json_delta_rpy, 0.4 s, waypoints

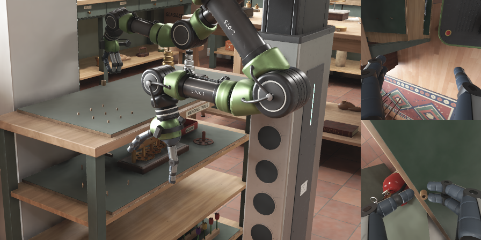R 767 -307 58, -1 0 -100, -91 41 1, 22, tips 0 -20 130, 12 19 130, -12 19 130. L 176 216 -8, 39 -2 -92, -92 5 -39, 126, tips 0 75 145, 12 -74 147, -12 -74 147. Base. Camera -633 1328 565, 52 -80 -31, -83 -55 3

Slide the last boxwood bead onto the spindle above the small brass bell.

{"right": {"position": {"x": 13.8, "y": 34.8, "z": -13.6}, "rotation": {"roll": 0.2, "pitch": -0.3, "yaw": 1.6}, "grip": 0.18, "thumb": {"thumb_x": 0.0, "thumb_y": -0.2, "thumb_z": -0.3}, "index": {"index_x": 0.0, "index_y": 0.1, "index_z": -0.3}, "middle": {"middle_x": 0.0, "middle_y": 0.1, "middle_z": -0.3}}, "left": {"position": {"x": -0.1, "y": -0.5, "z": 0.1}, "rotation": {"roll": 0.1, "pitch": -0.2, "yaw": 0.0}}, "base": {"forward": 0.0, "left": 0.8, "turn_left": 0.0}}
